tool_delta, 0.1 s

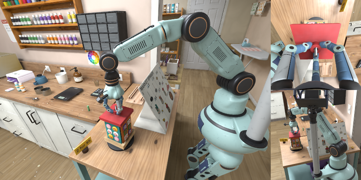R -112 393 501, 0 100 0, -52 0 85, 24, tips 0 -20 146, 17 10 146, -17 10 146. Base. Camera 603, -2 49 87, 100 5 0

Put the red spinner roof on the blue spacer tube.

R500500504500500500485t500515493i481486488m519489490 B500500500
